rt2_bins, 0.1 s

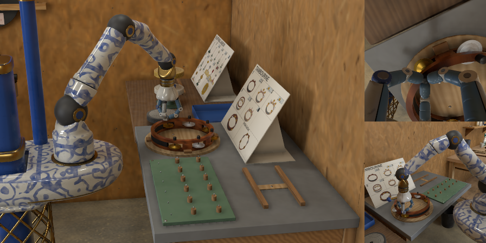R 449 312 908, 1 0 -100, 55 -83 0, 8, tips 0 -13 132, 11 6 131, -9 5 132. Base. Camera 71 -1758 1705, 19 91 -36, 98 -21 0

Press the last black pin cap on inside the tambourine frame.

0 128 128 128 128 128 128 255 128 129 128 128 128 128 129 128 127 128 128 128
